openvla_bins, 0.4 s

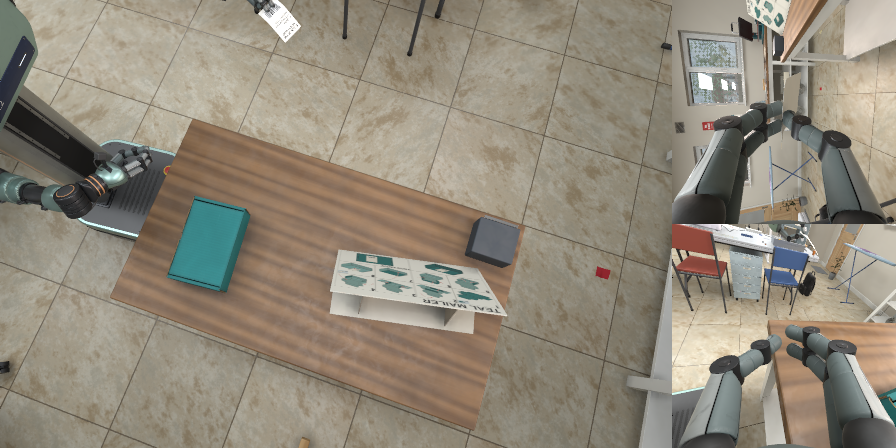R -559 -209 1285, 56 -64 53, 83 41 -38, 4, tips 0 -11 145, 12 10 146, -12 10 146. L -208 -659 1346, 77 64 5, -16 11 98, 0, tips 0 6 145, 12 -8 146, -12 -7 147. Base. Camera 1327, -1 -24 -97

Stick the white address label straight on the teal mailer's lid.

128 128 128 128 128 128 8 128 128 128 128 128 128 128 128 128 128 128 128 128 128 128 0 128 128 128 128 128 128 128 128 128 113 40 157
